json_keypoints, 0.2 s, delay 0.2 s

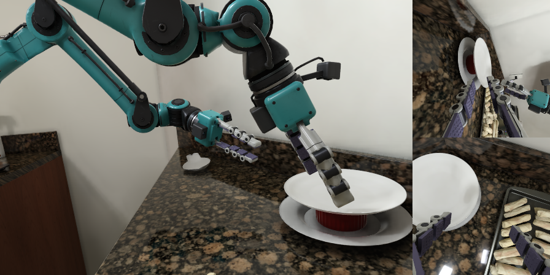R 743 -407 1052, 40 -14 -91, -33 -94 0, 110. L 747 -133 1042, 46 -83 -32, 16 -28 95, 26. Camera 466 -754 1230, 27 94 -22, 95 -29 -10
{"right": {"points": [695.7, -390.3, 1160.7, 765.0, -345.1, 1052.1, 721.8, -468.0, 1051.5]}, "left": {"points": [692.7, -33.4, 1080.2, 751.1, -139.5, 1063.8, 743.8, -126.8, 1020.2]}}

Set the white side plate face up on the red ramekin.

{"done": true}
